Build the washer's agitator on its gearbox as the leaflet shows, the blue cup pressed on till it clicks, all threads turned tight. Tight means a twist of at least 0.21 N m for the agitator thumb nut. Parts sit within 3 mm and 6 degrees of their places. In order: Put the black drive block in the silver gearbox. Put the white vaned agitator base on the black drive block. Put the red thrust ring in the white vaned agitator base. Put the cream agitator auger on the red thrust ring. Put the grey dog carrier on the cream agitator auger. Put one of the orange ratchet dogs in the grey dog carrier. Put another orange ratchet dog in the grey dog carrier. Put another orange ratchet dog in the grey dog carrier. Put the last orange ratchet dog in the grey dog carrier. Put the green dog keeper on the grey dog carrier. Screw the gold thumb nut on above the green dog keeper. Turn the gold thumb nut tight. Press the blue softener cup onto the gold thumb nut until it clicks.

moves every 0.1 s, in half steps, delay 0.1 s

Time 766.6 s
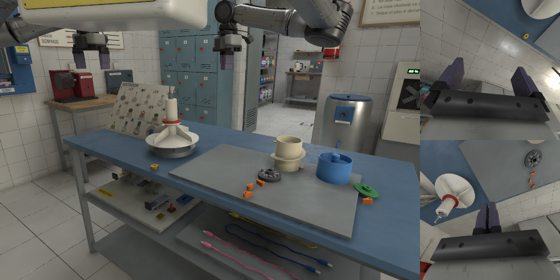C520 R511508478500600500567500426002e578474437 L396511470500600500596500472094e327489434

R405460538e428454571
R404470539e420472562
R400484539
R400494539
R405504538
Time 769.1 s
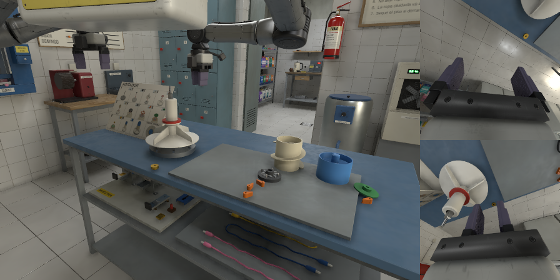C520 R497528484500600500566500425028e567480443 L397511470500600500596500472094e327489434

R595538462500498500500
R596538461
R595538462e569498432
R595538462500500498500
R596538461
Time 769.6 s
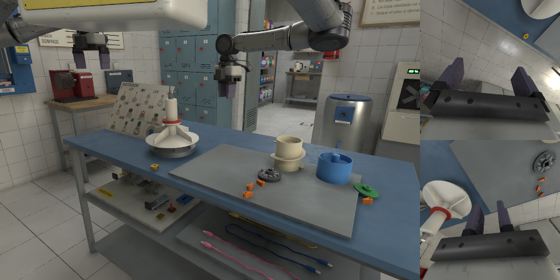C520 R522538474500600501567500426028e586481424 L397511470500600500596500472094e327489434

R596538459
R596538459
R596538461500498500500e545486426
R595538462e540484429
R596538461e534484432
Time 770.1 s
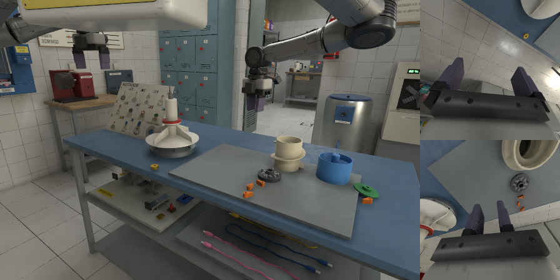C520 R548549463500600500568500427028e600479404 L397511470500600500596500472094e327489434

R594538460
R595536462
R595536462
R587534465500498500500
R578530469
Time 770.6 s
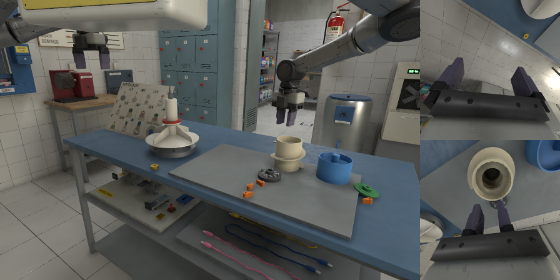C520 R573559453500600500568500427028e606476387 L397511470500600500596500472094e327489434

R557522477
R536514485
R517506493
hold
hold
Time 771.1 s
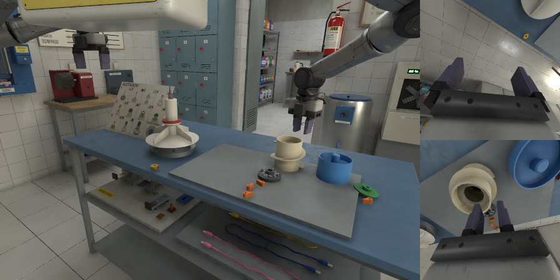C520 R582562449500600500569500427028e607475383 L397511470500600500596500472094e327489434

hold
R498516502
R498534502
R498548502
R500552502e490520520
R500546502
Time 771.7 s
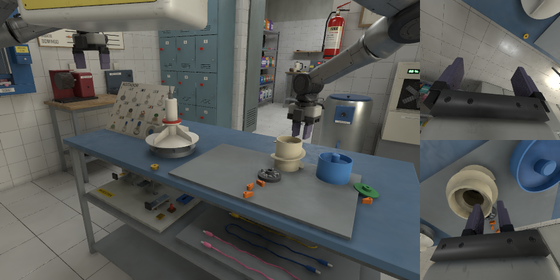C520 R582570449500600500568500427028e605479386 L397511470500600500596500472094e327489434

R500534500
R500520498
hold
hold
hold
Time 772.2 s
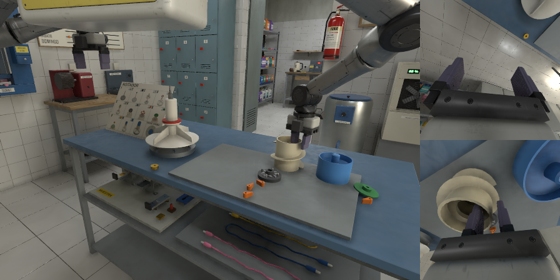C520 R582576449500600500569500427028e604481387 L397511470500600500596500472094e327489434

R500498500498500500478
hold
hold
hold
hold
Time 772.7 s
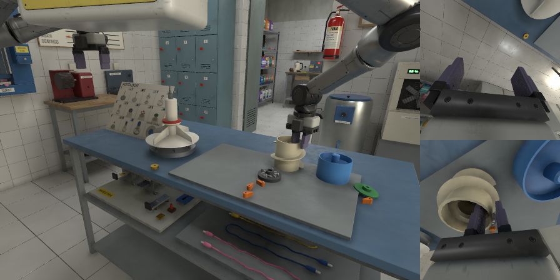C520 R582576449500600499569500427014e604481388 L397511470500600500596500472094e327489434

hold
hold
R500500500502500500497
hold
hold
